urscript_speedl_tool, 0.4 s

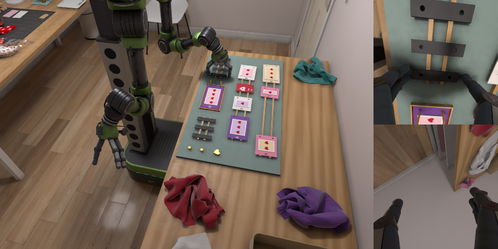R -322 825 565, -3 65 -76, 83 -41 -39, 126, tips 0 -75 146, 12 74 147, -12 74 147. L 143 956 1238, 0 100 0, 97 0 -24, 101, tips 0 60 146, 12 -58 146, -12 -58 146. Base. Camera 985, -3 74 67, 100 4 0

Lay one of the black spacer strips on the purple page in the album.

speedl(in_tool([0.000, 0.000, 0.000, 0.00, 0.00, 0.00]), a=5) # right
rq_move(0) # right
set_thumb([0.000, 0.000, 0.000]) # right
set_index([0.000, 0.000, 0.000]) # right
set_middle([0.000, 0.000, 0.000]) # right
speedl(in_tool([0.000, 0.000, 0.000, 0.00, 0.00, 0.00]), a=5) # left
rq_move(84) # left
set_thumb([0.000, -0.028, 0.000]) # left
set_index([0.000, 0.015, 0.000]) # left
set_middle([0.000, 0.015, 0.000]) # left
set_base([0.000, 0.000, 0.000])
